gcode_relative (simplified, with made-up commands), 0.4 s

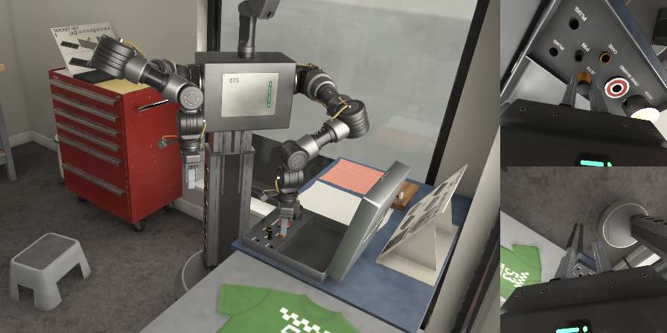R 399 -268 233, 0 0 -100, -100 0 0, 34. L 477 45 58, 0 0 -100, -93 36 0, 22. Base. Camera 1596 -469 916, -84 28 -45, 29 96 7

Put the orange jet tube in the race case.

T2 G91 G1 X-0.5 Y0.4 Z-9.4 A0.0 B0.0 C0.0 S16.4
